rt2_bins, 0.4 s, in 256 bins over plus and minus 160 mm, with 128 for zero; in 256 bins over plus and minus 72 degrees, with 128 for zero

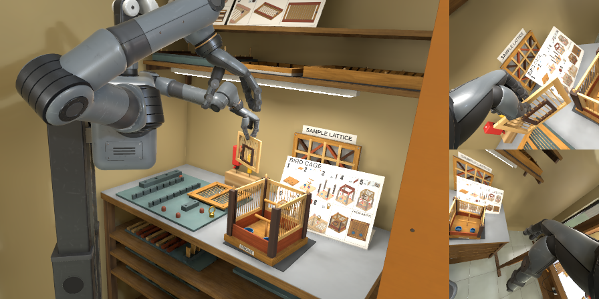R 301 -242 1440, 0 0 -100, 100 0 0, 96, tips 17 -13 122, 29 106 123, 6 107 125, -18 107 121. L 542 356 1198, 4 1 -100, -98 -20 -5, 1, tips 17 -38 123, 24 -55 125, 6 -54 125, -13 -36 61. Camera 94 -1092 1588, 22 93 -29, 98 -21 6

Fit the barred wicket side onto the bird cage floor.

0 128 128 128 128 128 128 0 128 128 128 128 128 128 128 128 128 128 128 128 134 56 146 128 127 129 255 128 128 128 128 128 128 128 128 128 128 128 128
